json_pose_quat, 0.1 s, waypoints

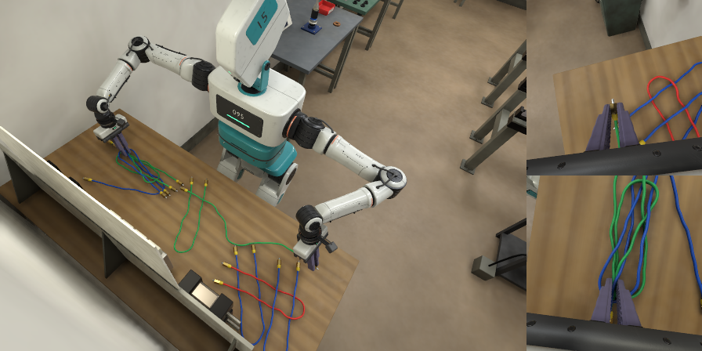R 369 -459 21, 0 17 -98, 100 0 0, 10. L 351 486 101, 4 33 -94, 99 -11 0, 13. Base. Camera 767 444 1095, -51 -26 -82, -56 83 9
{"right": {"position": [0.369, -0.459, 0.021], "rotation": [0.063, -0.703, -0.706, -0.061], "gripper": 0.010}, "left": {"position": [0.351, 0.486, 0.101], "rotation": [0.112, -0.734, -0.657, -0.127], "gripper": 0.013}, "base": [0.000, 0.000, 0.000]}

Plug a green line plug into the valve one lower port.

{"right": {"position": [0.369, -0.462, 0.020], "rotation": [0.061, -0.704, -0.705, -0.063], "gripper": 0.030}, "left": {"position": [0.348, 0.461, 0.109], "rotation": [0.116, -0.722, -0.670, -0.124], "gripper": 0.000}}
